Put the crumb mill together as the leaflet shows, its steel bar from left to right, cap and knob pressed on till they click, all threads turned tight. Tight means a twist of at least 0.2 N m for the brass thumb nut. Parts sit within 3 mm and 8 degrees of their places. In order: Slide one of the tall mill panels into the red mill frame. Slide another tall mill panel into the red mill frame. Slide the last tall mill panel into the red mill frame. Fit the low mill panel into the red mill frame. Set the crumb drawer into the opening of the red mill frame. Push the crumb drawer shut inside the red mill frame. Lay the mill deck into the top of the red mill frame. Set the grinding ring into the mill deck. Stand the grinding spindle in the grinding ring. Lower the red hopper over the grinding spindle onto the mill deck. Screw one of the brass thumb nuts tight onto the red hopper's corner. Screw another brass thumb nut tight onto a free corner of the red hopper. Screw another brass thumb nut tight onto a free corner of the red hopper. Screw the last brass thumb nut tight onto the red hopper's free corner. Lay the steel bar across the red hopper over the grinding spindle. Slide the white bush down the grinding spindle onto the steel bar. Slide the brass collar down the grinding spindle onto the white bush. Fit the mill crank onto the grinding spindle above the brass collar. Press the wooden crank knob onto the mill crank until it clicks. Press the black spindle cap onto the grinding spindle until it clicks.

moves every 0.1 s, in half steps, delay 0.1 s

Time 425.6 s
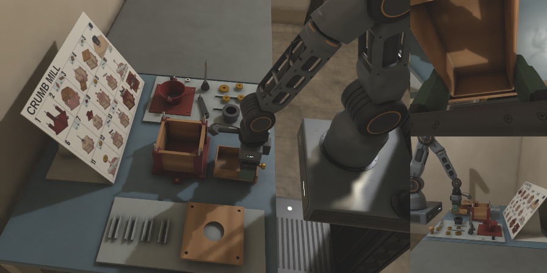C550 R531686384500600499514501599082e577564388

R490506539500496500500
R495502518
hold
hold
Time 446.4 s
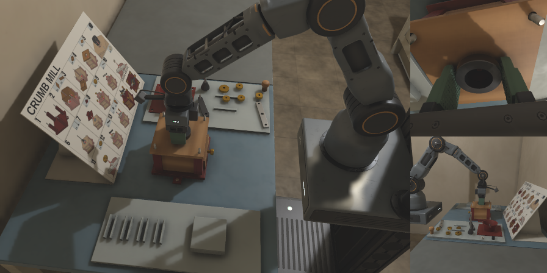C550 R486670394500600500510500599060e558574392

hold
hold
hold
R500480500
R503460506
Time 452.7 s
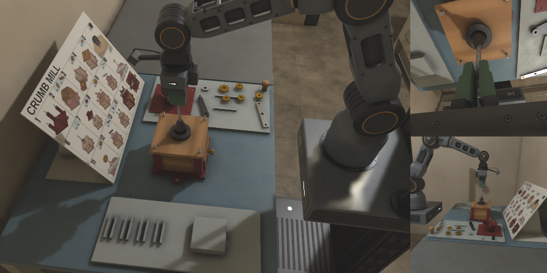C550 R486641394500600500513500599006e568568391

R501502501
R501510501
R500522500
R500532500
R500534500499500501500
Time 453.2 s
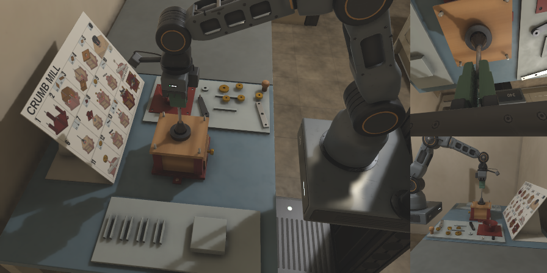C550 R486644394500600500513500599006e567569391

R500530500
R500524500
R500518500
R500514500
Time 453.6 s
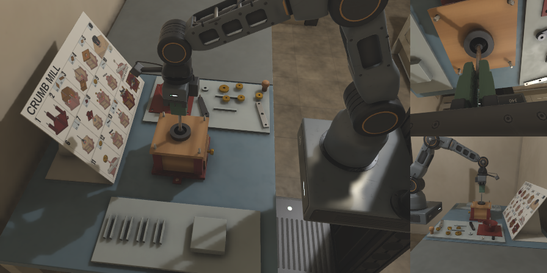C550 R486650394500600499513501599006e566569391

R500508500
hold
hold
R500502500500500500522
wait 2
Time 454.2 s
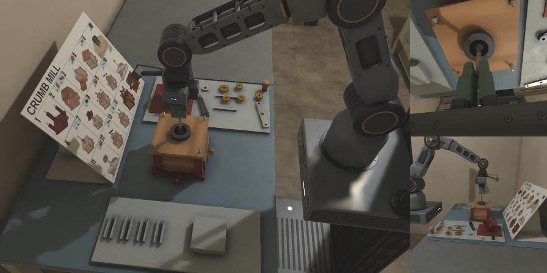C550 R486652394500600500513500599006e565570391

hold
hold
hold
hold
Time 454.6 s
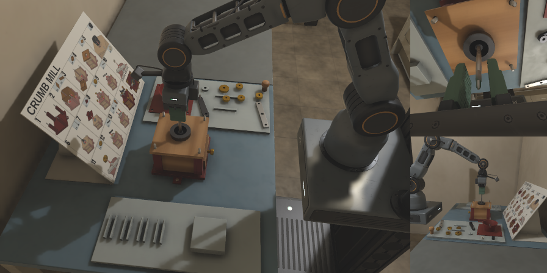C550 R486652394500600500513501599028e565570391

hold
R500488500
R500470500
R501454504500502500500
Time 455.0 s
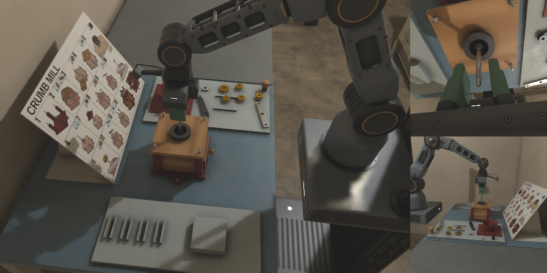C550 R486649394500600500513501599028e566569391

R501444510501506501500
R502460526500520506496
R503492548498540510500
R507524570498556513500
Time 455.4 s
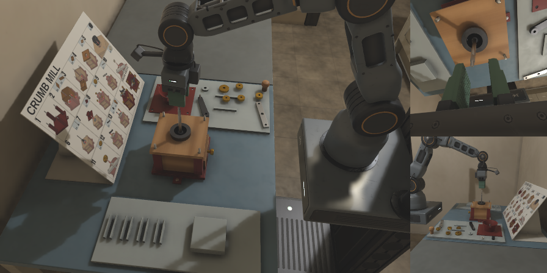C550 R487642400496600500529502596028e570567393

R506540581498564515500
R506546584496568517500
R507546585493570520500
R507546585491570519500
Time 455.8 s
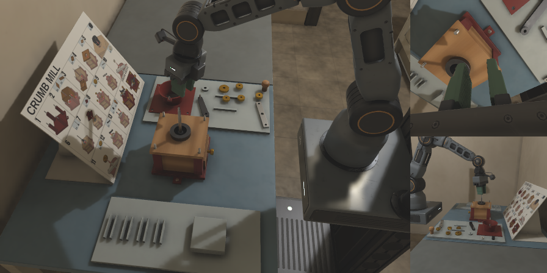C550 R488651417483599501570511570024e572567398

R507546585489568518500
R506548584486566518500
R507548582485566519500
R507548582483564520500
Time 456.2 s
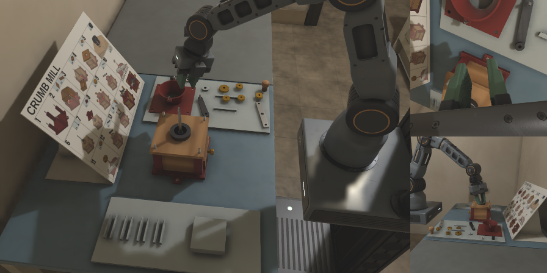C550 R489661436471596503593527525024e570569405

R508550577482560519500
R506548560485546513500
R503544536493526507500
R499532514498512504500
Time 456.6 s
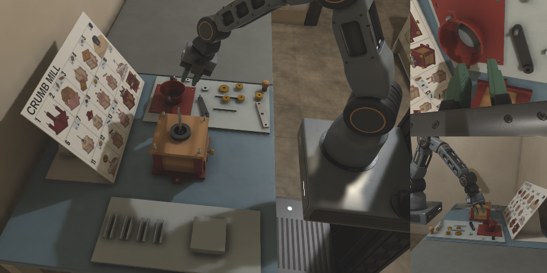C550 R491671449463593504592537490024e567572412

R500514503
R501502499500500500500
hold
hold
R493514501
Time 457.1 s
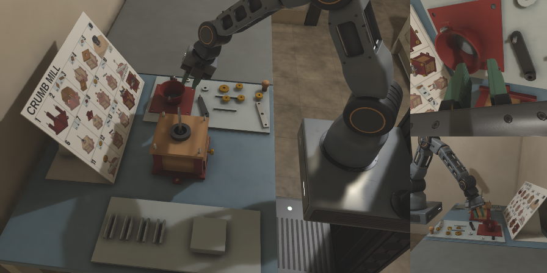C550 R491673449462592505592538488024e566573412

R487530501
R482542501500498500500
R480546502
R483542502
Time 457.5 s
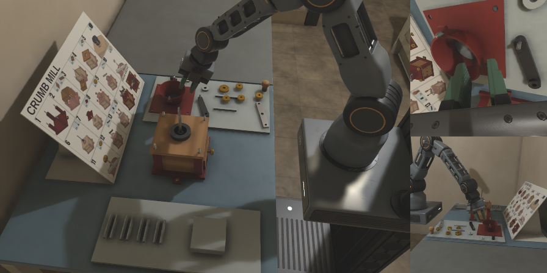C550 R488680449462593505592538489024e560578415

R487532501
R493516501
hold
hold
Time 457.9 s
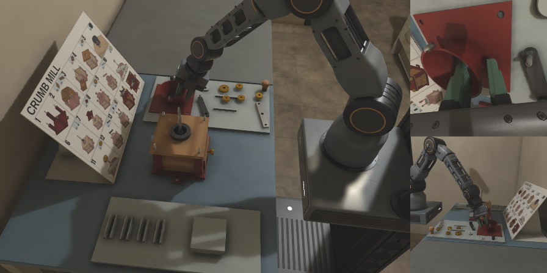C550 R485686450462592505592538489024e557580416

R500500500500500500476
R500500500
hold
hold
hold
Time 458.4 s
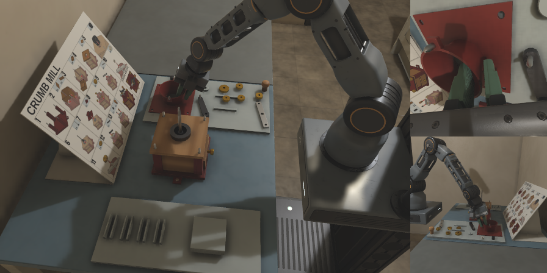C550 R485686450462592505592538489009e557580416

hold
hold
hold
R500480500
R501456499
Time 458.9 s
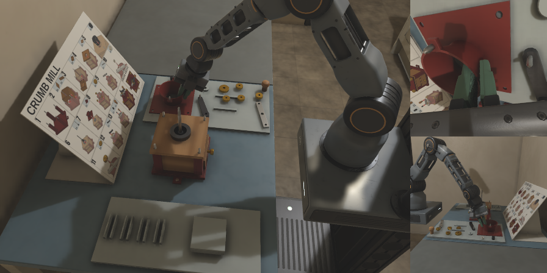C550 R485686449463593504592538489008e558580416

R500424497
R502402493
R503390486
R504390478
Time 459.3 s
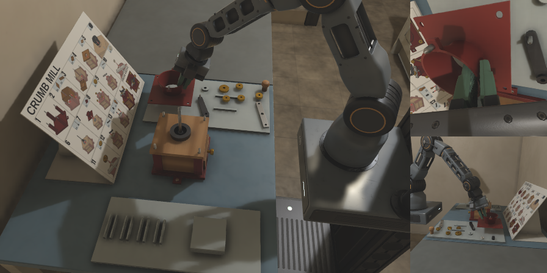C550 R486669448463593504592538489008e566572411

R504396466
R505402455
R508410441
R510420428
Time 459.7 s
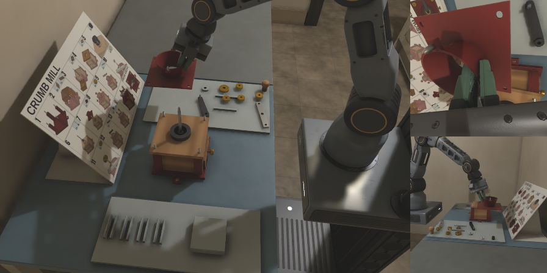C550 R487647440462593505592538489008e577565402

R512438416
R514454406
R515464400
R515470397
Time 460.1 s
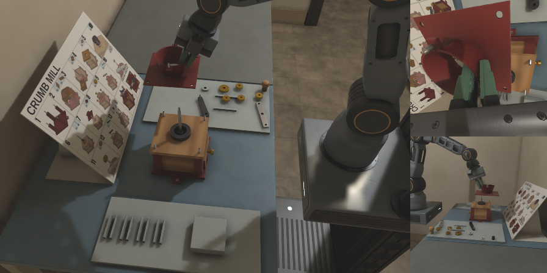C550 R490634422462593505592538489008e587562394

R516474396
R516480399
R514498411
R509522432
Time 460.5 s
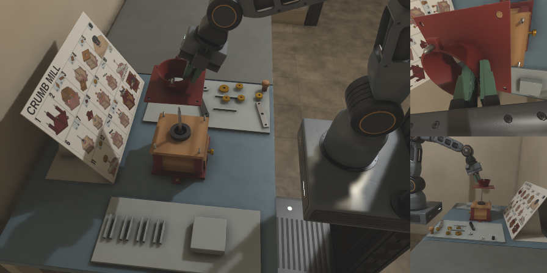C550 R494630400462593505592538489008e594561390

R505554463
R501578489
R500590500
R500586500
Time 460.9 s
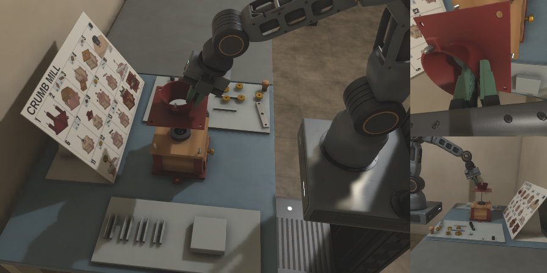C550 R494645393463593504592538489008e590561390

R500570500
R500550500
R501524501
hold
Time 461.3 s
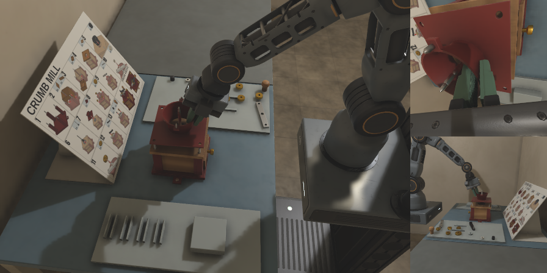C550 R495657393463593504592538489008e584562390

hold
R500498500
hold
R500504500501502501500
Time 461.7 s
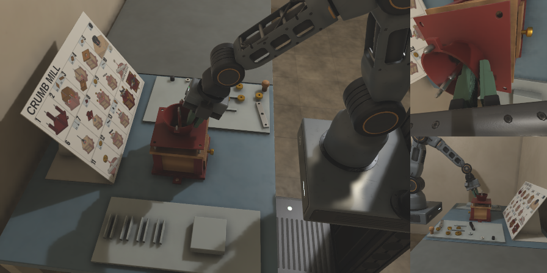C550 R495657393463593504592538489008e584562390

R500512500501504501500
R499516499500504500500
R499514499
hold
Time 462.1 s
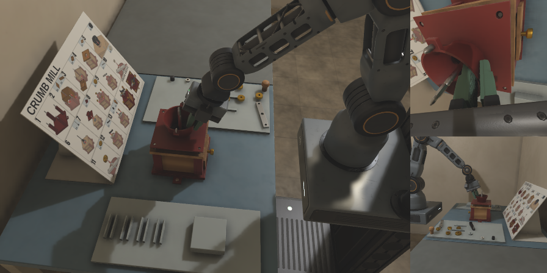C550 R494660393463593506592538487008e582563390

hold
hold
hold
R500504500
R500508500
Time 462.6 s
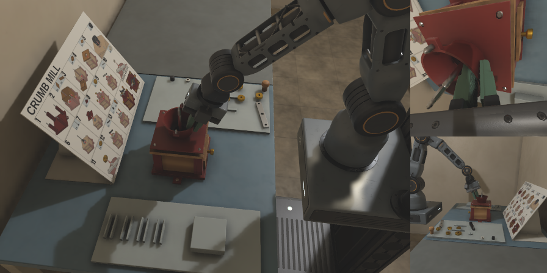C550 R494661393463593506592538487008e581563390

R500512500
R500512500500500500514
hold
hold
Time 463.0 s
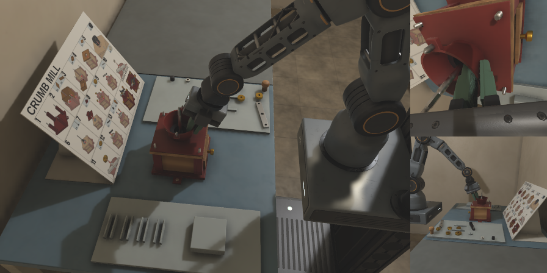C550 R495663393463593505592538486008e580563390

hold
hold
hold
hold
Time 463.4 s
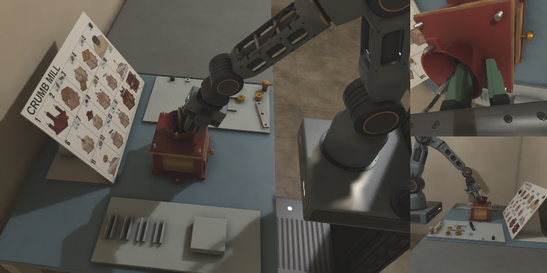C550 R494663393463593506592538487022e580563390

hold
R507482499
R517462501
R526456511501502499500
R533466527503502494520
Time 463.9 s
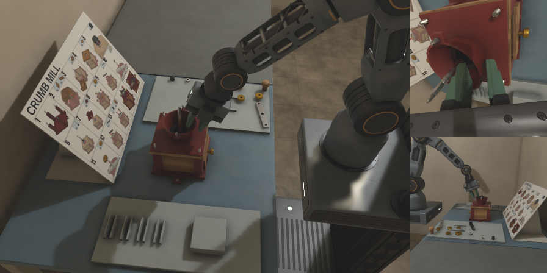C550 R498656394463593506592538486022e586562390

R536494557506502486500
R537520585509502481500
R536534599511502479500
R539538602511502479500
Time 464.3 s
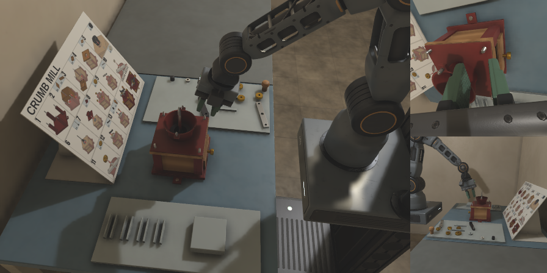C550 R505659410474596512595527487037e587562393

R540538604512502478500
R539536602512502478500
R539536602514502479500
R540538604514502479500
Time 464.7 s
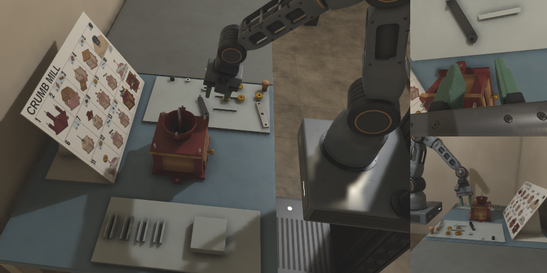C550 R514666432489597520598513488042e581564398

R541542601512502478500
R537544594511502479500
R525544566509500486500
R512540537505500493500
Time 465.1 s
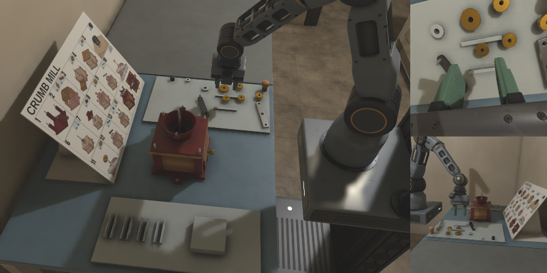C550 R521676450503596527599501487042e573568407

R505524514503500497500
hold
hold
hold
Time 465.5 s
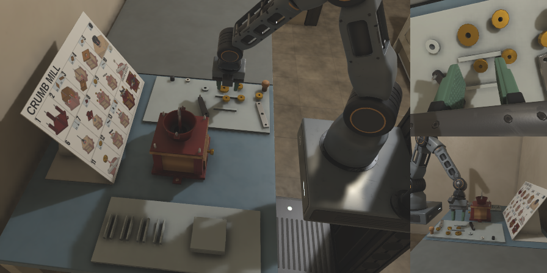C550 R522679452504596529599500487042e571569408

R499514499
R499528499
R499542499
R499548499
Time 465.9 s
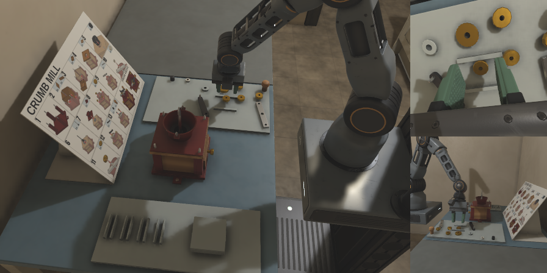C550 R522684452504596529599500487042e568571410

R499544499
R500532500
R500516500
hold
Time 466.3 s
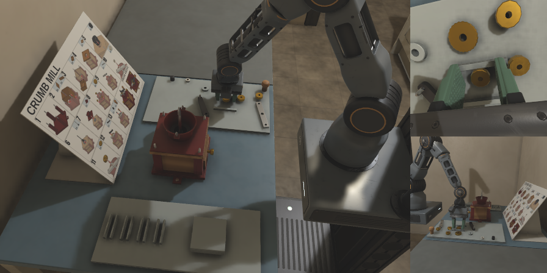C550 R522691452504596529599500487042e563574413

hold
R500500500500500500460
R500500500500500500460
R500500500500500500460
hold
R500500500500500500467
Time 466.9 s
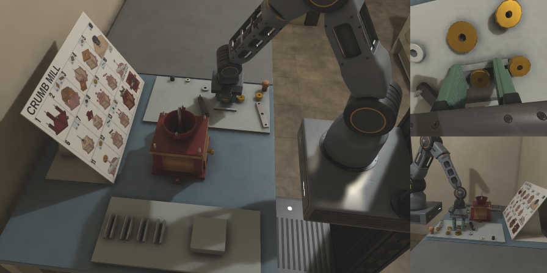C550 R522691452504596529599500487028e563574413

hold
hold
hold
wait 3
R500480497
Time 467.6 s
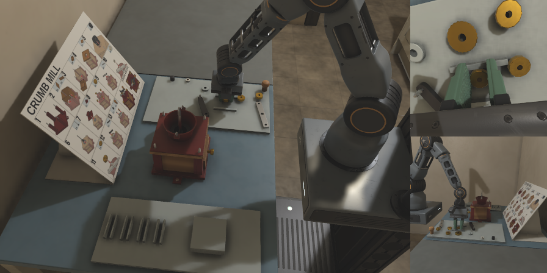C550 R522691452504596529599500487023e563574413

R498456491500498500500
R487434471500490500500
R475424449499480499500
R466426430499472499500
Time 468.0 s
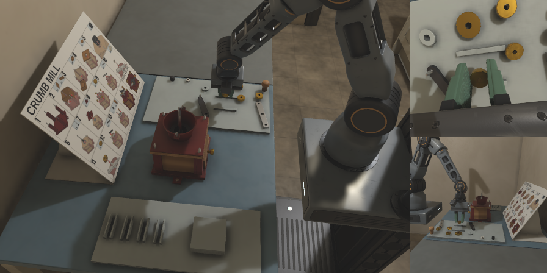C550 R519679446502596529600500495023e571569406

R461436419497468500500
R459444413497466500500
R457448412500466500500
R459448410500464500500
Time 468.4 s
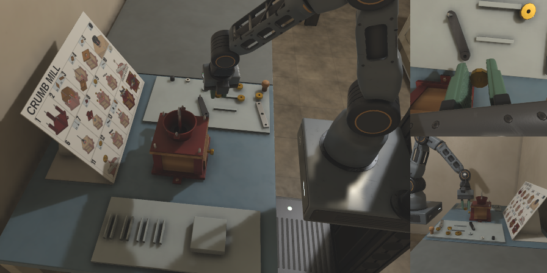C550 R510666428495596528598499520023e577565397

R457452412500466500500
R463468420500468500500
R466488433500474500500
R479512459500484500500
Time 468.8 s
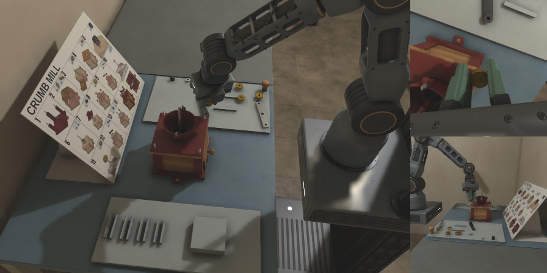C550 R503658410489596527591499542023e579564392

R492528485
R499524499
hold
hold
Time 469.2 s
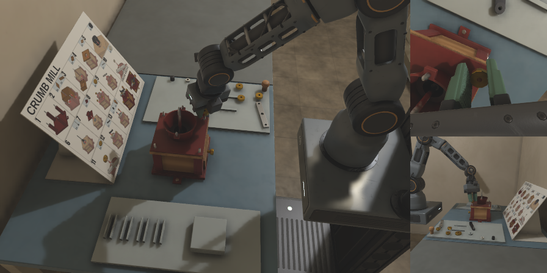C550 R502663408488596526590499544023e576565391

hold
R500508500
R501516499
R501520499501500501500
R501518499
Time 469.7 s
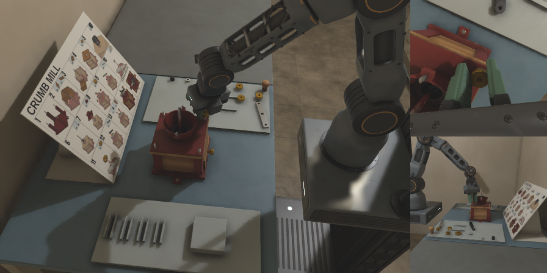C550 R502665408488596526590499544023e575565391

R500510500
hold
hold
R500504500500500500510
R500504500500500500508
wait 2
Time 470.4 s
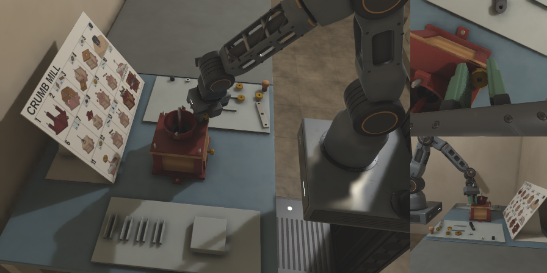C550 R502666408487596527590500544023e575565391

hold
hold
R501498499496496498500
R502500496490490495500
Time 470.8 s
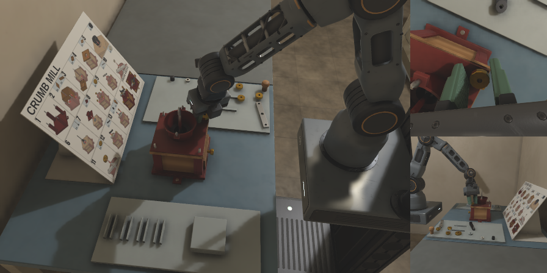C550 R502667408487596526590500544031e575565392

R503502494482482489500
R505504493473474482500
R503504494470474482497
R500506497475484485500
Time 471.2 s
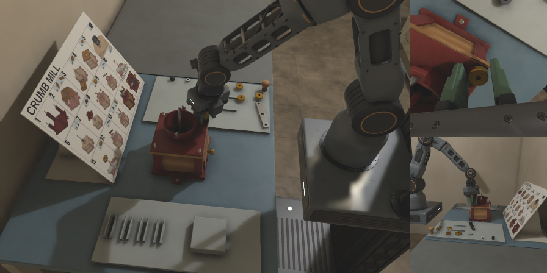C550 R503667407494599510582499557031e572566394

R499504499483492491500
R500502497493498495500
hold
hold
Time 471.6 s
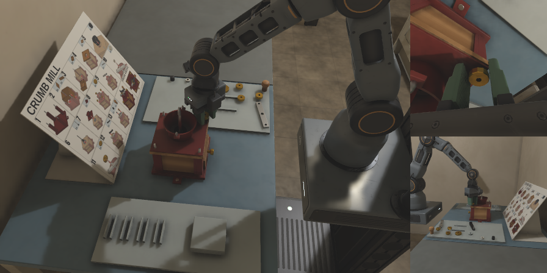C550 R503668406500600500579500561028e570567395

hold
hold
hold
R505500485
R511500474
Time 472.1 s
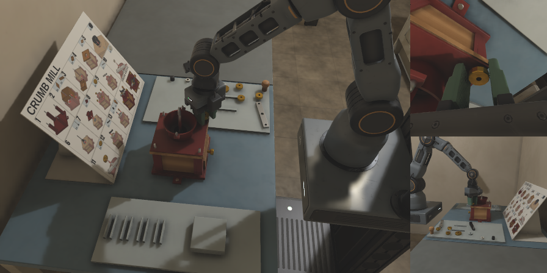C550 R503668406500600500579500561028e571567395

R515500484
R513500505
R491500532
R470500547
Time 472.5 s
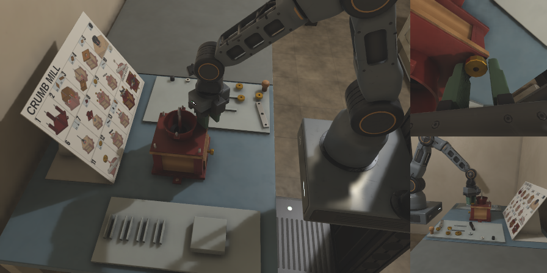C550 R505668404500600500579500561030e572567395

R469500534
R481500503
R507500469
R530500453
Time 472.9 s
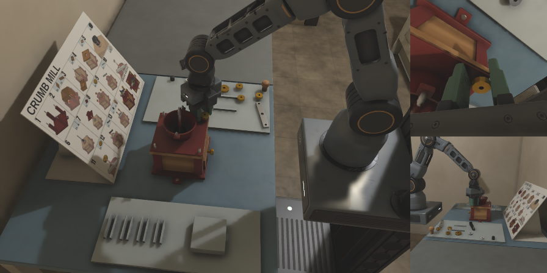C550 R500668409500600500579500561030e569568396

R531500466
R520500495
R493500531
R468500548
